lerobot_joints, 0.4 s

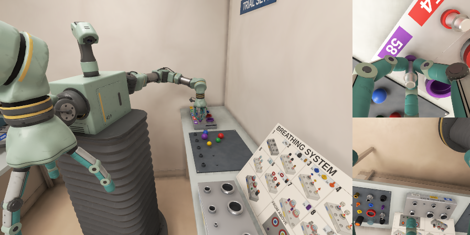R joints 4 121 3 110 -91 105 76, 330 -462 337, 0 0 -100, 0 100 0, 142, tips 0 -82 147, 71 41 147, -71 41 147. L joints 67 84 -79 95 -121 93 73, 381 552 64, 0 0 -100, 1 100 0, 9, tips 0 11 144, 12 -6 144, -11 -6 145. Torso joints 364. Base. Camera 617 -632 583, -31 87 -39, 95 31 -5
{"right_j1.pos": 4.5, "right_j2.pos": 121.2, "right_j3.pos": 3.1, "right_j4.pos": 110.1, "right_j5.pos": -90.8, "right_j6.pos": 104.6, "right_j7.pos": 75.9, "right_grip.pos": 100, "right_thumb_x.pos": 0.0, "right_thumb_y.pos": -81.8, "right_thumb_z.pos": 146.7, "right_index_x.pos": 70.7, "right_index_y.pos": 40.8, "right_index_z.pos": 146.7, "right_middle_x.pos": -70.7, "right_middle_y.pos": 40.8, "right_middle_z.pos": 146.7, "left_j1.pos": 67.0, "left_j2.pos": 83.7, "left_j3.pos": -79.3, "left_j4.pos": 95.0, "left_j5.pos": -121.4, "left_j6.pos": 93.1, "left_j7.pos": 73.0, "left_grip.pos": 6, "left_thumb_x.pos": 0.0, "left_thumb_y.pos": 11.3, "left_thumb_z.pos": 144.2, "left_index_x.pos": 11.7, "left_index_y.pos": -6.1, "left_index_z.pos": 144.2, "left_middle_x.pos": -11.3, "left_middle_y.pos": -5.7, "left_middle_z.pos": 144.6, "t1.pos": 364.4, "forward.pos": 0.0, "left.pos": 0.0, "turn_left.pos": 0.0}

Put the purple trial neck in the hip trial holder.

{"right_j1.pos": 4.5, "right_j2.pos": 121.2, "right_j3.pos": 3.1, "right_j4.pos": 110.1, "right_j5.pos": -90.9, "right_j6.pos": 104.6, "right_j7.pos": 75.9, "right_grip.pos": 100, "right_thumb_x.pos": 0.0, "right_thumb_y.pos": -81.8, "right_thumb_z.pos": 146.7, "right_index_x.pos": 70.7, "right_index_y.pos": 40.8, "right_index_z.pos": 146.8, "right_middle_x.pos": -70.7, "right_middle_y.pos": 40.8, "right_middle_z.pos": 146.8, "left_j1.pos": 66.1, "left_j2.pos": 83.5, "left_j3.pos": -79.6, "left_j4.pos": 94.7, "left_j5.pos": -121.0, "left_j6.pos": 91.6, "left_j7.pos": 73.8, "left_grip.pos": 0, "left_thumb_x.pos": 0.0, "left_thumb_y.pos": 0.8, "left_thumb_z.pos": 138.9, "left_index_x.pos": -3.1, "left_index_y.pos": 1.4, "left_index_z.pos": 135.3, "left_middle_x.pos": 4.1, "left_middle_y.pos": 2.2, "left_middle_z.pos": 135.0, "t1.pos": 364.4, "forward.pos": -0.1, "left.pos": -0.2, "turn_left.pos": 0.0}
